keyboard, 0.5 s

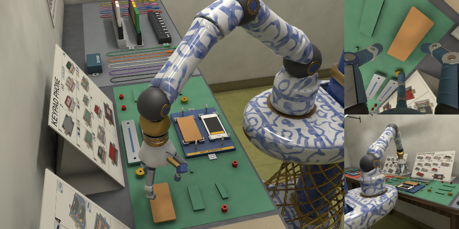R -41 699 612, 1 100 1, -98 1 -20, 80, tips 0 -48 146, 42 24 147, -41 24 147. Base. Camera 768, -1 62 79, 100 1 0

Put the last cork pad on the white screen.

> a7 f22 s26
